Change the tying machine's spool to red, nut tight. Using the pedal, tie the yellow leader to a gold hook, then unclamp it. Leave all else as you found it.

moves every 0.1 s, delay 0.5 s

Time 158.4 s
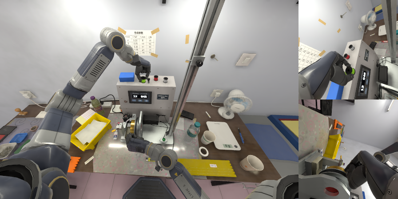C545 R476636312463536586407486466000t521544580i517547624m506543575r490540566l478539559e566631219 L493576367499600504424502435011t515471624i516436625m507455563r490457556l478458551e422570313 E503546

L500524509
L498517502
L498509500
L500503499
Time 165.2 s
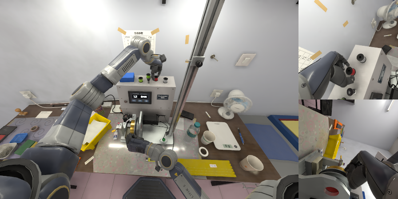C545 R476636312463536586407486466000t521544580i518548625m506543575r490540566l478539559e566631219 L511588387499600500439500421022t515479624i515427625m506457574r490460566l479461560e441567318 E503546

Lt500496500i500505500
Lt500495500
Lt500495500i500506500
Lt500496500i500506500
Lt500496500i500506500
Lt500495499i501506498
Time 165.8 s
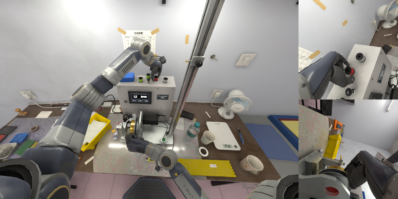C545 R476636312463536586407486466000t521544580i518548625m506543575r490540566l478539559e566631219 L511589387499600500439500421021t515479624i515427626m506457574r490460566l479461560e441568318 E503546

Lt501484495i502517494m500500498r500500498l500500498
Lt503473490i505526489m500500497r500500497
Lt503469488i505529488m500500497r500500497l501500497
Lt503469488i504530487m500500497r500500497
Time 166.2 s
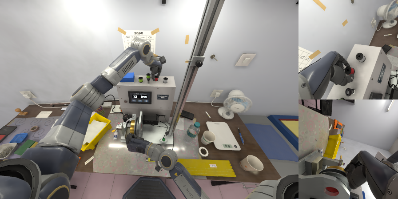C545 R476636312463536586407486466000t521544580i518548625m506543575r490540566l478539559e566631219 L511589387499600500439500421013t515474624i515433626m506457574r490460566l479461560e441568318 E503546

Lt505471488m500500497r500500497l501500498
Lt507474490i502527488m500500497r500500497l500500498
Lt506481494i503519493m500500497r500500497l500500498
L500498499t504486496i501515495m500500497l500500498
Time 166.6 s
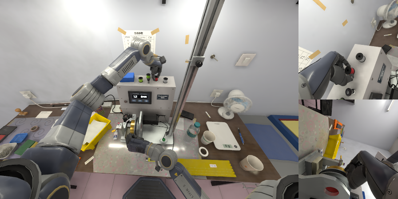C545 R476636312463536586407486466000t521544580i518548625m506543575r490540566l478539559e566631219 L511589387499600500439500421010t515471624i519436625m506457572r490460563l479461558e441568318 E503546

L500493499m500500497r500499497l500499498
L500487498500501500500m500500497l500499498
L500481498504506500500
L499476496507512501500t501485496i502515496m500499498r499499499l500499499
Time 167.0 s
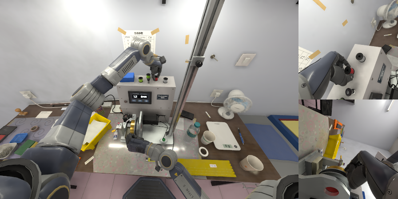C545 R476636312463536586407486466000t521544580i518548625m506543575r490540566l478539559e566631219 L511589387499600500439500421010t515471624i518436625m506457568r490460560l479461555e441568318 E503546

L493478487509514502500
L487484476510514502500e471505495
L480492465511512503500t501483495i503517494m500499500r500498499l500499499
L475497457511511504500t501480494i504520493
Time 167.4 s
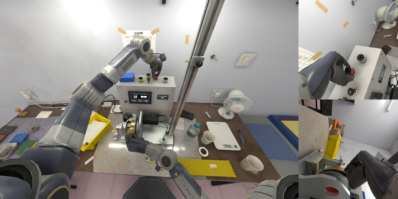C545 R476636312463536586407486466000t521544580i518548625m506543575r490540566l478539559e566631219 L511586387500600501438500422011t517472624i515436625m506457564r490459557l479460552e441566318 E503546

L473499453511511505500t501476492i504523491
L473501453511511505500t501473490i504526489
L474506453511511505500t502470488i504529487e461519477
L475513454511512505500t503467486i506532485e463521473
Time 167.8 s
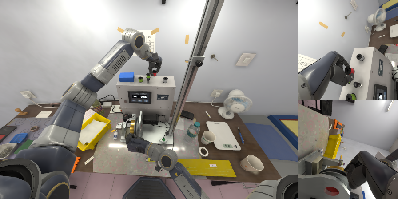C545 R476636312463536586407486466000t521544580i518548625m506543575r490540566l478539559e566631219 L507577380498599516423509437011t517472624i515435625m506456563r490458556l478459552e434565317 E503546

L477521457511512506500
L479528460512511506500
L481535464512511505500t505468486
L483539466511511505500
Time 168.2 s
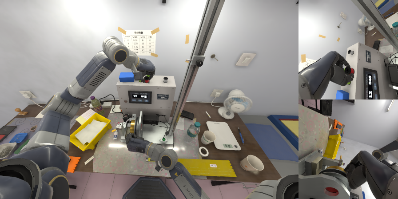C545 R476636312463536586407486466000t521544580i518548625m506543575r490540566l478539559e566631219 L495577361495594534413513452011t516472624i516436625m506455563r490457556l478458551e417574310 E503546

L485540467510511505500t504471488i505529487e482540442
L486540468510511505500t504470487i506531486e487538433
L486538470510510505500t504473489i505528488e493534427
L488534473509509504500t503474490i504526489e497523427
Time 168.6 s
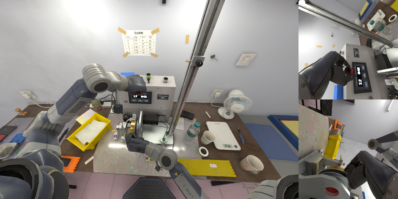C545 R476636312463536586407486466000t521544580i518548625m506543575r490540566l478539559e566631219 L485587344495585552405513471010t515471624i515436625m506455563r490457556l478458551e402586297 E503546

L492526481507507503500t503471489i505529488
L495520490505505502500t503468486i506532485
L497515499t503470488i504530486
L499510504500501501500t503478493i502523491m500500499
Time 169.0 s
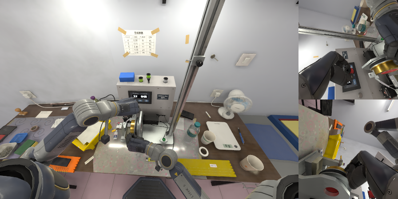C545 R476636312463536586407486466000t521544580i518548625m506543575r490540566l478539559e566631219 L479605330499575566401509489010t516471624i515436625m506455563r490457556l478458551e395605270 E503546

L500505504t503486496i501515495r500499499
Lr500500499
hold
hold
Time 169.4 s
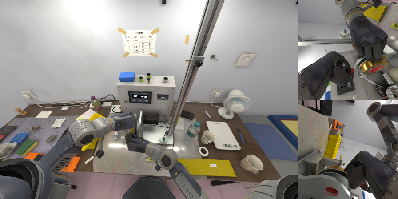C545 R476636312463536586407486466000t521544580i518548625m506543575r490540566l478539559e566631220 L475615324503568574400506499010t515471624i517436625m506455563r490457556l478458551e395611245 E503546

hold
hold
hold
L502499499
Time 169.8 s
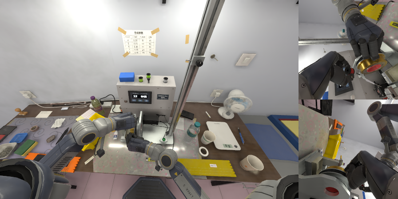C545 R476636312463536586407486466000t521544580i518548625m506543575r490540566l478539559e566631219 L475617326503568573400505499012t517472624i516436625m506455562r490457555l478458551e394611243 E503546

hold
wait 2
L501505505
L501511511t500485496m500500501r500500501
L501511512
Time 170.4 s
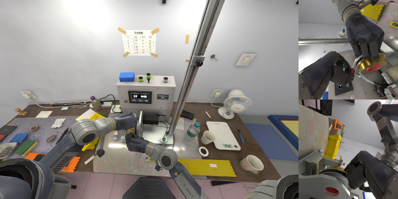C545 R476636312463536586407486466000t521544580i518548625m506543575r490540566l478539559e566631220 L475617326503568573400505499012t517472624i516436625m506455562r490457555l478458551e394611244 E503546

L501508509
L501504504
hold
hold
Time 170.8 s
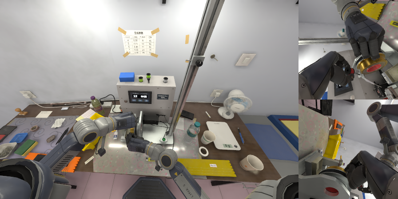C545 R476636312463536586407486466000t521544580i518548625m506543575r490540566l478539559e566631220 L475619328503568573400505499012t517472624i516436625m506455562r490457555l478458551e395611245 E503546

hold
L501501500
L501503502
L501504503
